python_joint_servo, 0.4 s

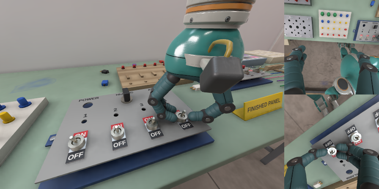R joints 70 57 -61 137 78 -95 33, 303 -142 37, 1 0 -100, 52 86 1, 20, tips 0 -19 129, 12 18 131, -12 18 131. L joints 15 138 24 103 -37 99 -59, 306 315 391, 0 0 -100, 0 -100 0, 126, tips 0 75 145, 12 -74 147, -12 -74 147. Torso joints 472. Base. Head -18 33. Camera 193 -27 183, 80 -26 -55, -30 -95 0
right.servo_j([1.225, 1.001, -1.067, 2.386, 1.369, -1.651, 0.572])
right.gripper.move(0.020)
right.move_thumb(0.000, -0.019, 0.129)
right.move_index(0.012, 0.018, 0.131)
right.move_middle(-0.012, 0.018, 0.131)
left.servo_j([0.268, 2.403, 0.422, 1.799, -0.645, 1.729, -1.025])
left.gripper.move(0.126)
left.move_thumb(0.000, 0.075, 0.145)
left.move_index(0.012, -0.074, 0.147)
left.move_middle(-0.012, -0.074, 0.147)
torso.move(0.472)
base.move(0.000, 0.000, 0.000)
head.move(-0.309, 0.577)

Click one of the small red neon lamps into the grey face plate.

right.servo_j([1.286, 1.017, -1.009, 2.400, 1.476, -1.686, 0.591])
right.move_index(0.012, 0.018, 0.130)
head.move(-0.309, 0.574)
